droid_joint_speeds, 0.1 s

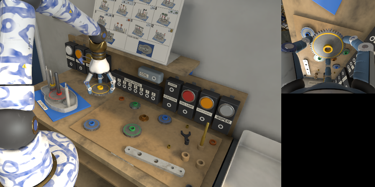R joints -42 32 -35 102 22 53 15, 505 118 153, 1 -1 -100, 96 -29 1, 87, tips 0 -53 146, 45 26 146, -44 25 147. Torso joints 581. Base. Camera -122 -467 685, 72 43 -55, 54 -84 7

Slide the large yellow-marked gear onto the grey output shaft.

[-0.40, -0.01, 0.04, -0.29, -0.10, 0.26, 0.58, 0.49, 0.000, 0.000, 0.000, 0.000, 0.000, 0.000, 0.000, 0.000, 0.000, 0.000, 0.000, 0.000, 0.00]
